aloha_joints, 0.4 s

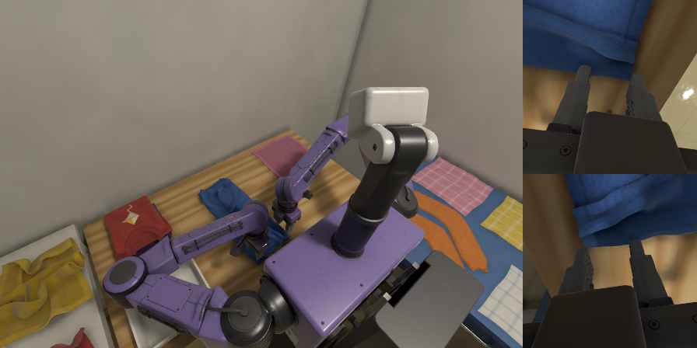R joints 115 32 64 136 -61 -79 27, 297 -66 60, 0 0 -100, 100 5 0, 39. L joints 82 40 89 139 -62 -110 50, 283 77 57, -1 0 -100, -100 -9 1, 38. Torso joints 643. Base. Camera -39 302 865, 54 -42 -73, -60 -80 1
[1.437, 0.705, 1.554, 2.431, -1.083, -1.927, 0.867, 0.41, 2.014, 0.554, 1.116, 2.375, -1.057, -1.372, 0.476, 0.41, 0.643, 0.000, 0.000, 0.000]

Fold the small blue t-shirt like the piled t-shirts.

[1.413, 0.700, 1.541, 2.427, -1.122, -1.920, 0.857, 0.41, 1.981, 0.537, 1.099, 2.378, -1.115, -1.355, 0.484, 0.41, 0.643, 0.000, 0.000, 0.000]
